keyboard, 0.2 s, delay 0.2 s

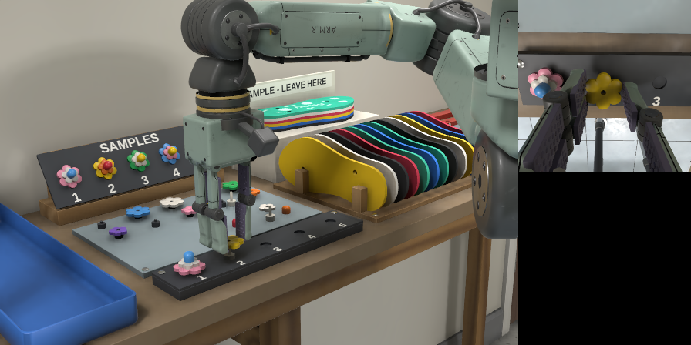R -47 312 783, 0 100 0, 76 0 65, 33. Base. Camera 357, -1 29 96, 100 3 0

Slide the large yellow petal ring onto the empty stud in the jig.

> f2 x7
